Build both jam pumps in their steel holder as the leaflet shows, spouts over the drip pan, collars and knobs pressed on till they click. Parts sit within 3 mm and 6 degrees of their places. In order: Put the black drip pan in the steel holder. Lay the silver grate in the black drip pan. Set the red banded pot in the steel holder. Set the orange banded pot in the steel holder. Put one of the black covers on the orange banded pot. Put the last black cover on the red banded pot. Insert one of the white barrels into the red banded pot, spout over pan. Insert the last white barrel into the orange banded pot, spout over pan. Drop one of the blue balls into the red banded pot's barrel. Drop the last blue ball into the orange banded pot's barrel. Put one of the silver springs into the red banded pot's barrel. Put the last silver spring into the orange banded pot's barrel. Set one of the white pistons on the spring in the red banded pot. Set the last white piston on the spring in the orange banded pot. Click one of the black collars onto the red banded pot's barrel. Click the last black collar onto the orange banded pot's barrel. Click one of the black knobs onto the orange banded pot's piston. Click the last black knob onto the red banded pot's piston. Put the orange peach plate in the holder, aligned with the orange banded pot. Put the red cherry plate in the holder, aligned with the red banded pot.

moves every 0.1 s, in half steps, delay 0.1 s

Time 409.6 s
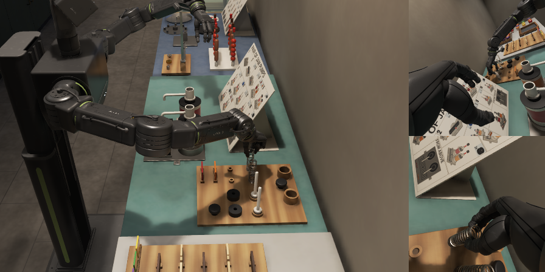C536 R536715525500600500569500572018t512521605i521551606m505553606r492534553l483533548e462654465 L494654628500592461449534579054t513494605i520427605m506427605r492466555l482467550e418653678

R498458499r500500498l500500498
R497442497t502512497r500500498l500500498
R496442499m499496499r500500498l500500498e497472497
R497458497e499476502
R498478499r500500498l500501498e500488503 Le503500497
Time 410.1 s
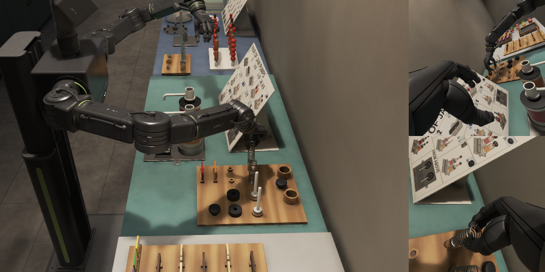C536 R536705525500600500569500572018t512521604i520551606m505552605r492534551l483533545e462649464 L494654628500592461449534579054t513494605i520427605m506427605r492466555l482467550e418653678

hold
R498496499t502513497m500495498r500500498
Rr499501498l500501499
Ri498491497
Rt502514497
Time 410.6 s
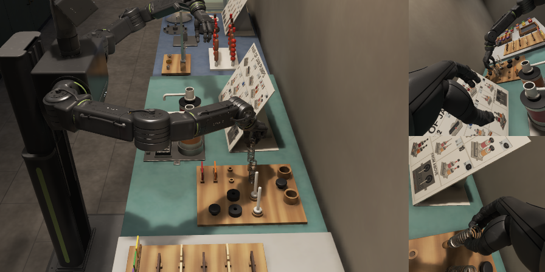C536 R536704525500600500569500572018t512521604i520551606m505552605r491534548l482534543e462648464 L494654628500592461449534579054t513494605i520427605m506427605r492466555l482467550e418652678

R491494508r500501499l500501500
R478482523502498501500t502514496
R461468546505494504500t502515496r500501499
R445454568506492508500i499490497m500495498
R434444583508490509500t502516496m500494498r500501500
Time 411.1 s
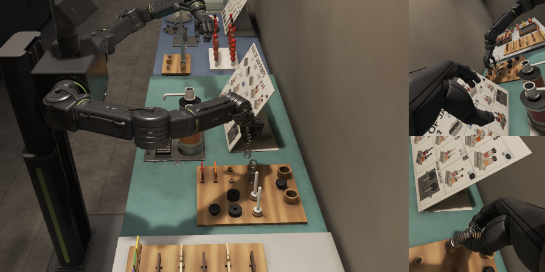C536 R531700532498600502567500574017t512521605i520551606m505552605r491536547l482535543e462646464 L494654628500592461449534579054t513494605i520427605m506427605r492466555l482467550e418652678

R428440591508490512500e506464524
R427438592509490511500e506462526
R425438594508490512500i498490496e508462533
R424438593508488512500e509468536
R424438593508488512500e509470539
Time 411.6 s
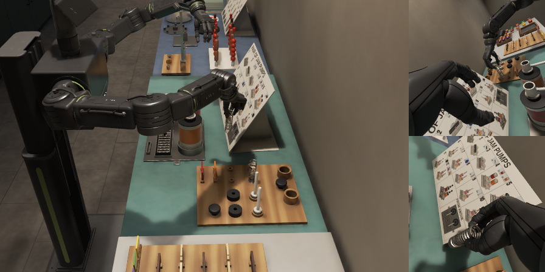C536 R516687552490599507562501579017t512522605i521551606m505552605r492536547l482535543e463638470 L494654628500592461449534579054t513494605i520427605m506427605r492466555l482467550e418652678

R424438593509490511500e509472542
R427438592509490511500e510472547
R425438591509490511500e510472553
R424438593509490511500e509472557
R425438591509490511500e508474559
